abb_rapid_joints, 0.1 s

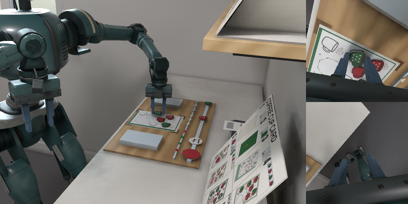R joints 79 61 -62 126 -83 108 -95, 350 -240 219, -1 0 -100, -34 -94 1, 45. L joints 58 77 -77 117 -105 77 -21, 362 353 33, 0 0 -100, 88 48 0, 34. Torso joints 380. Base. Camera 952 -687 588, -47 79 -39, 85 52 3
T_ROB_R: MoveAbsJ [79.2,60.7,-62.1,126.4,-82.7,108.3,-94.7], vmax, fine, tool0;
T_ROB_R: g_MoveTo 45.0;
T_ROB_L: MoveAbsJ [58.1,77.1,-76.8,116.7,-104.7,77.1,-20.9], vmax, fine, tool0;
T_ROB_L: g_MoveTo 34.5;
Set_torso [380.0];
Set_base [0.0,0.0,0.0];

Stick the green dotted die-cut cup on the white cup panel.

T_ROB_R: MoveAbsJ [79.0,60.8,-62.2,126.5,-82.9,108.1,-94.7], vmax, fine, tool0;
T_ROB_L: MoveAbsJ [55.7,76.7,-74.8,116.6,-105.3,77.2,-20.8], vmax, fine, tool0;
T_ROB_L: g_MoveTo 29.5;
Set_torso [381.5];
Set_base [-0.2,0.2,0.0];
